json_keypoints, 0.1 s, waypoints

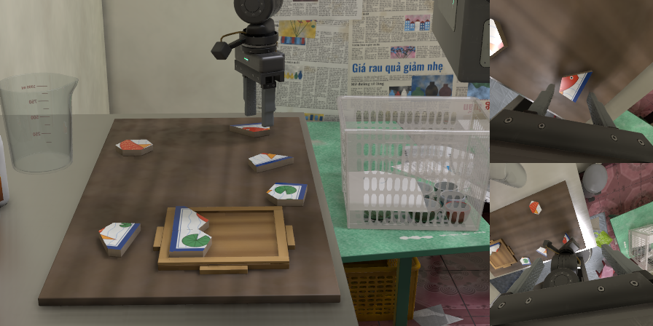R 524 -61 1253, 0 0 -100, 0 -100 0, 110. L 451 -24 958, 0 0 -100, 51 -86 0, 62. Base. Camera 336 1394 1426, 9 -92 -37, -100 -10 -1
{"right": {"points": [523.6, -61.2, 1372.8, 523.7, 3.7, 1252.7, 523.6, -126.3, 1252.8]}, "left": {"points": [451.0, -23.6, 1077.6, 471.6, -58.7, 957.5, 430.1, 11.7, 957.6]}, "base": [0.0, 0.0, 0.000]}

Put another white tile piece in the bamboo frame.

{"right": {"points": [523.1, -61.0, 1373.6, 523.2, 4.0, 1253.5, 523.1, -126.0, 1253.6]}, "left": {"points": [450.3, -23.0, 1061.7, 471.7, -57.9, 941.7, 429.4, 12.0, 941.7]}, "base": [-0.3, 0.0, 0.000]}
